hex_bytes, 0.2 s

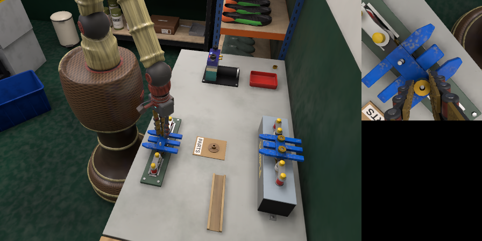R -71 743 662, 0 100 0, -62 0 78, 23. Base. Camera 1623, 0 72 70, 100 0 0

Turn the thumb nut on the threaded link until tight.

804804800800803CFFFFA800800800
